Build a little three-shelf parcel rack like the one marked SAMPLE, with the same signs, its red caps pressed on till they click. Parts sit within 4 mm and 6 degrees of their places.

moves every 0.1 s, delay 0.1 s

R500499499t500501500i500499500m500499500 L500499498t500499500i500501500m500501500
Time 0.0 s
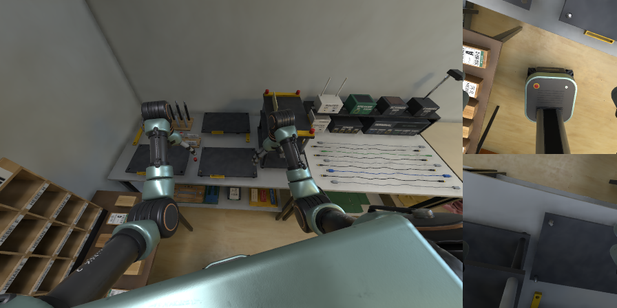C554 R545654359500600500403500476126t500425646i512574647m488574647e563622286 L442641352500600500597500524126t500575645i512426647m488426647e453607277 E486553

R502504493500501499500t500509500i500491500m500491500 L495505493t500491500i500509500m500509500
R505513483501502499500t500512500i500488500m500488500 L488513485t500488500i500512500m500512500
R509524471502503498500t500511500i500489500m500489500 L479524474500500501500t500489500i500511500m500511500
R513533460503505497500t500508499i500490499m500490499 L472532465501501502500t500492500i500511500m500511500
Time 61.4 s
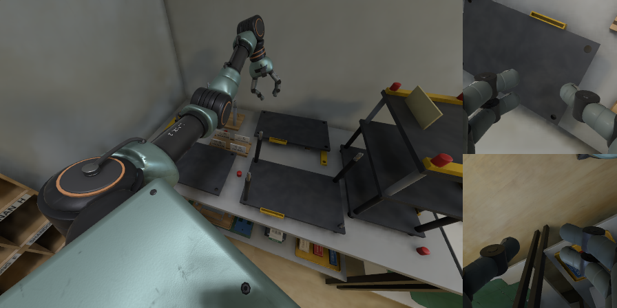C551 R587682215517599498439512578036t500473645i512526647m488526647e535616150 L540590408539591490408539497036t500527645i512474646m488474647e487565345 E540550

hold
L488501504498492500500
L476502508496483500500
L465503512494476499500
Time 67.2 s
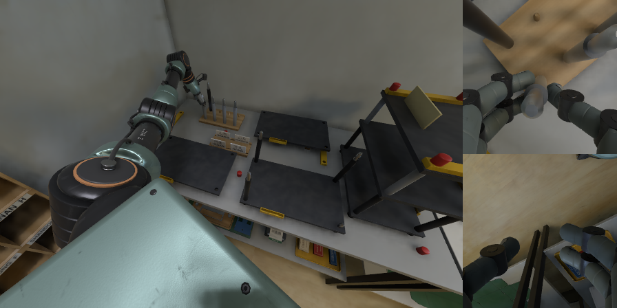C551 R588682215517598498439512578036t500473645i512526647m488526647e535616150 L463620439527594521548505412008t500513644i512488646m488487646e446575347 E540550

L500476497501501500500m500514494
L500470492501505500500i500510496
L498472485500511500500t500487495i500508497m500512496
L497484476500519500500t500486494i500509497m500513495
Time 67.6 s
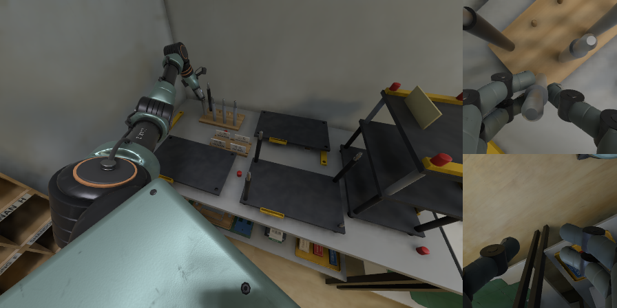C551 R588682215517598498439512578036t500473645i512526647m488526647e535616150 L463610436529594519542506409009t500513644i512488645m488487646e443574347 E540550

L496497468500525500500i500509496
L496506463499528500500t500487494
L496506463499529499500t500488495i500508497m500512495
L497506463500529499500i500507497m500511495
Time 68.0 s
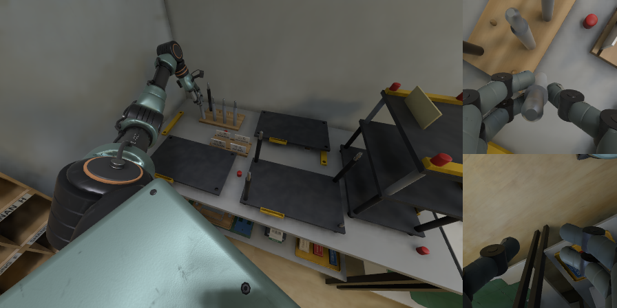C551 R588682215517598498439512578036t500473645i512526647m488526647e535616150 L462611422534594507504506400009t500513645i512488645m488487646e433579342 E540550

L497506463500529500500t500489495
L496506464499529500500
L497505464499528500500
L497504470500523499500
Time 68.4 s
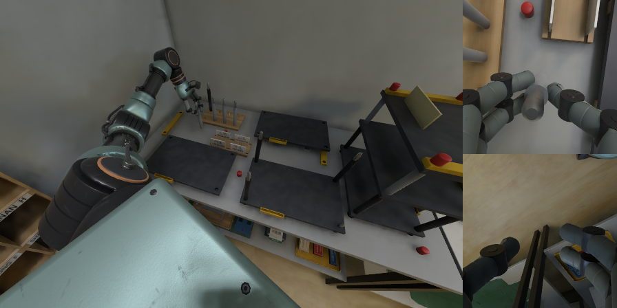C551 R588682216517598498439512578036t500473645i512526647m488526647e535616150 L460614407533594493464505407009t500513645i512487646m488487646e422580337 E540550

L498503476500518499500
L499501485499511500500t500487495i500508497m500512495
hold
hold
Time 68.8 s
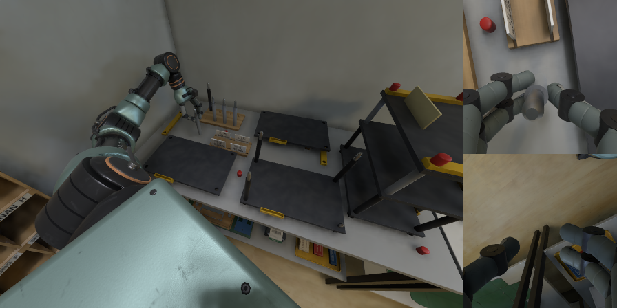C551 R588682216517598498439512578036t500473645i512526647m488526647e535616150 L460616401532594486448505415009t500513645i512487646m488487646e419580335 E540550

hold
L500505499501500502500t500489495i500507497m500511496
L500511499502500503500
L500514499502500503500t500490496i500506498m500510496
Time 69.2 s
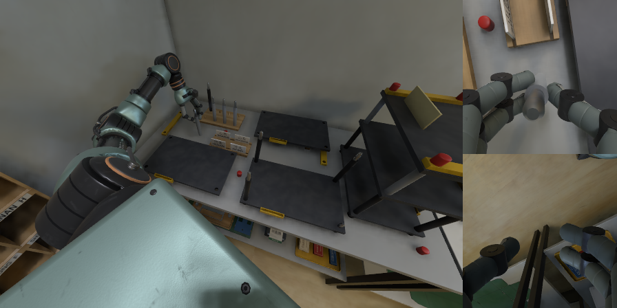C551 R588682216517598498439512578036t500473645i512526647m488526647e535616150 L460618401530595487448505415009t500513645i512487646m488487646e419581335 E540550

L500512499502500503500
L500511499
L500509499t500491496
L500505499
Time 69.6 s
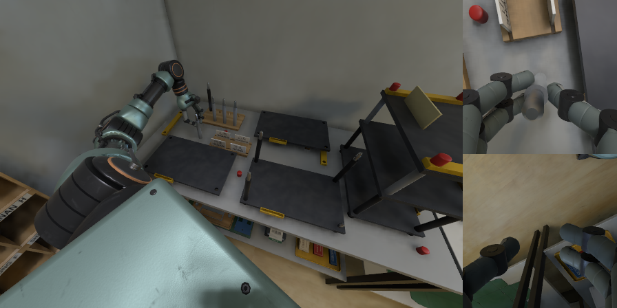C551 R588682216517598498439512578036t500473645i512526647m488526647e535616150 L460624401527596489448505415009t500513645i512487646m488487646e419583334 E540550

hold
Li500505498
Li500506498
Lt500493497i500504498m500508497
Lt500498499i500501499m500503499
Lt500501500i500499500m500499500
Lt500502500i500498500m500498500
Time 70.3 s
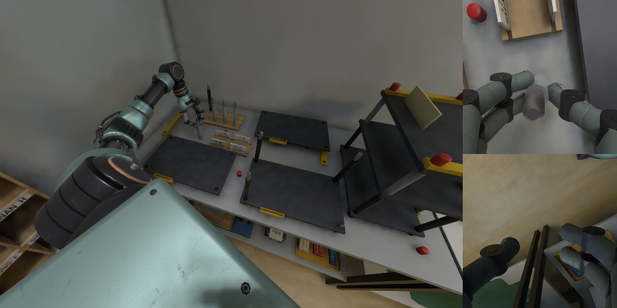C551 R588682216517598498439512578036t500473645i512526647m488526647e535616150 L460624401527596489448505415011t500515645i512486646m488486646e419583334 E540550

Lt500503500i500497500m500497500
Lt500504500i500496500m500496500
Lt500510500i500489500m500489500
Li500491501
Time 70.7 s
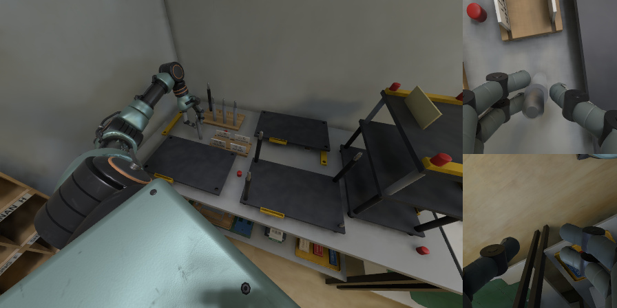C551 R588682216517598498439512578036t500473645i512526647m488526647e535616150 L460624401527596489448505415021t500520645i512481646m488481646e419583334 E540550

Lt500507500i500493501
hold
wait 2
L500497499
L500487499
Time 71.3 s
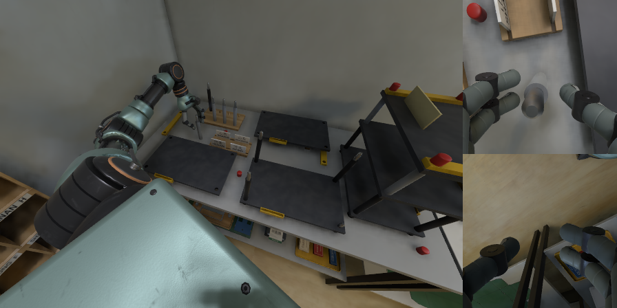C551 R588682216517598498439512578036t500473645i512526647m488526647e535616150 L460624401527596489448505415035t500527645i512475647m488474647e419583334 E540550

L500475498500500499500
L500464498500500498500
L500458500501499497500
L501459506502494495500
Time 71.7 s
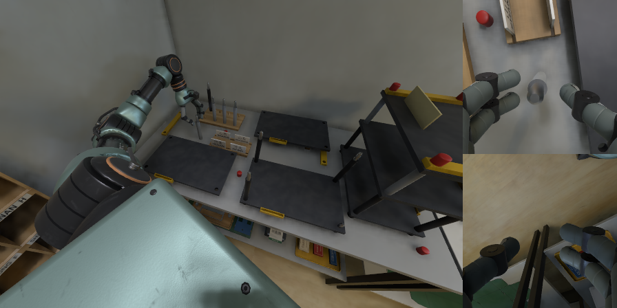C551 R588682216517598498439512578036t500473645i512526647m488526647e535616150 L460613401529595489448506415035t500527645i512475647m488474647e418578335 E540550

L501465514502487493500
L502473523503481490500
L503481529504477488500
L503487532504474487500
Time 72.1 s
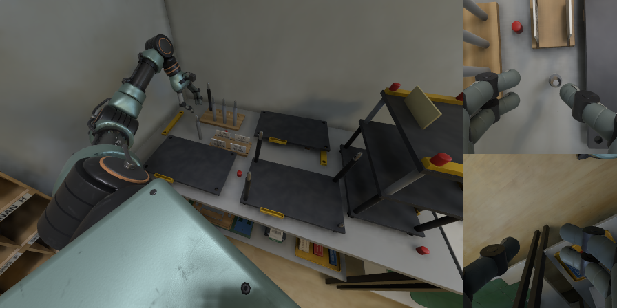C551 R588682216517598498439512578036t500473645i512526647m488526647e535616150 L461600409541591500468514406035t500527645i512475647m488474647e418574337 E540550

L504491532504474487500
L504493533504474486500
L504495532504476486500
L503495532503476486500
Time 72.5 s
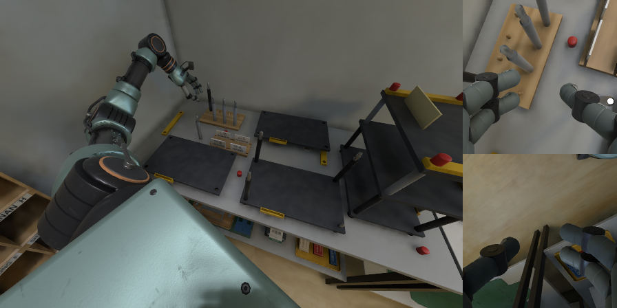C551 R588682216517598498439512578036t500473645i512526647m488526647e535616150 L462597423554581522507521402035t500527645i512475647m488474647e417573336 E540550

L503495533503475486500
L503496532504476486500
L504499531504476485500
L505502530504476484500
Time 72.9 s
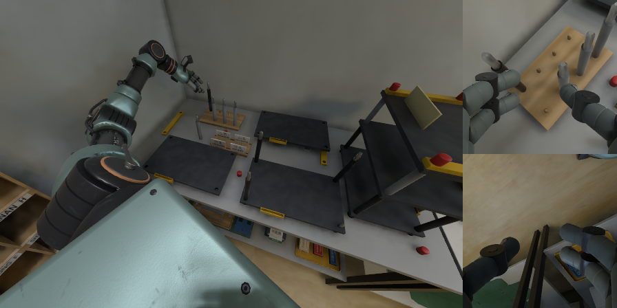C551 R588682216517598498439512578036t500473645i512526647m488526647e535616150 L464596438558568545545520413035t500527645i512475647m488474647e417576336 E540550

L506504529504477484500
L507507527505478483500
L509510524505479482500
L508509519505482484500
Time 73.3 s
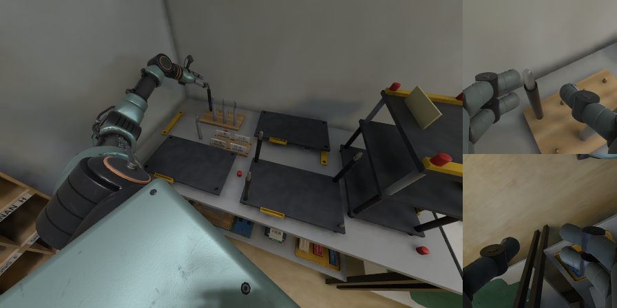C551 R588682216517598498439512578036t500473645i512526647m488526647e535616150 L466598451554552567574509433035t500527645i512475647m488474647e420582335 E540550

L507507514504486488500
L504502506503492493500
L502500501
hold
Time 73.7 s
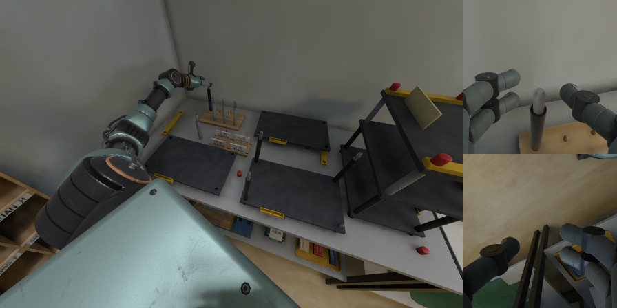C551 R588682216517598498439512578036t500473645i512526647m488526647e535616150 L468601457549540577585499447035t500527645i512475647m488474647e422586334 E540550

hold
L500508499
L501517499500501501500
L501524499
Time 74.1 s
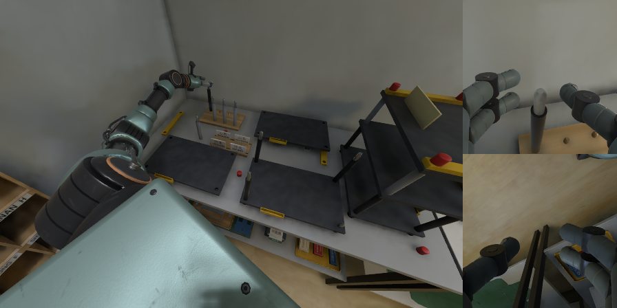C551 R588682216517598498439512578036t500473645i512526647m488526647e535616150 L468604457549540577585500447035t500527645i512475647m488474647e424587334 E540550

L500524499
L499525498
L500524498
L500520499
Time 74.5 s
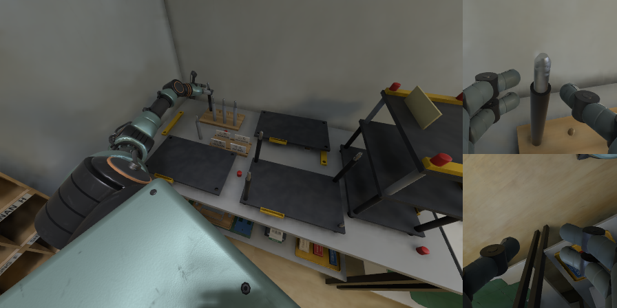C551 R588682216517598498439512578036t500473645i512526647m488526647e535616150 L468615457549541577584500446035t500527645i512475647m488474647e426591333 E540550

L500516499
L500508499
hold
hold
